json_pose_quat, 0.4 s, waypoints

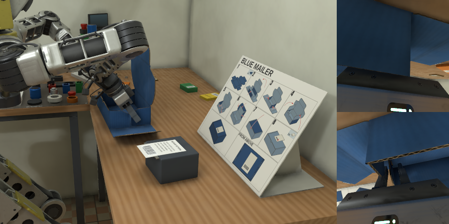R 445 -53 36, 54 -8 -84, 16 99 0, 28. L 479 162 26, 61 -9 -79, 15 99 0, 2. Base. Camera -49 -1215 527, 44 82 -35, 88 -47 2
{"right": {"position": [0.445, -0.053, 0.036], "rotation": [0.285, 0.075, 0.955, -0.021], "gripper": 0.028}, "left": {"position": [0.479, 0.162, 0.026], "rotation": [0.326, 0.072, 0.942, -0.025], "gripper": 0.002}, "base": [0.000, 0.000, 0.000]}

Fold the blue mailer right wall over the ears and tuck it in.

{"right": {"position": [0.445, -0.059, 0.031], "rotation": [0.281, 0.076, 0.956, -0.020], "gripper": 0.000}, "left": {"position": [0.479, 0.163, 0.022], "rotation": [0.325, 0.071, 0.943, -0.027], "gripper": 0.000}}
